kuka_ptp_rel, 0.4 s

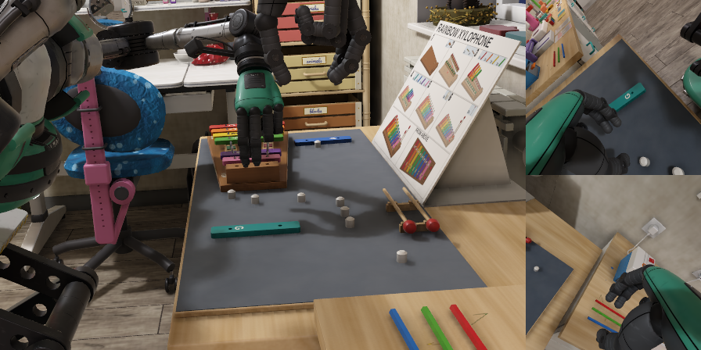R joints 126 71 -65 118 86 -97 46, 505 -261 299, 0 0 -100, 100 0 0, 36, tips 15 21 124, 24 73 125, 6 72 125, -10 40 66, -21 39 60. L joints 101 72 -74 121 116 -69 -45, 447 160 101, 0 -1 -100, 1 100 -1, 35, tips 15 -22 124, 24 -73 125, 6 -72 125, -10 -40 66, -21 -39 59. Torso joints 87. Camera 434 -939 403, 3 96 -29, 100 -4 -5

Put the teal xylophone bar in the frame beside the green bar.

R: PTP_REL {A1 -0.10, A2 0.01, A3 -0.07, A4 0.15, A5 -0.06, A6 0.07, A7 0.12}
L: PTP_REL {A1 2.24, A2 -14.43, A3 -5.93, A4 0.03, A5 -10.25, A6 6.76, A7 14.64}
L: GRIP(35.7)
SET_torso({t1 0.8})
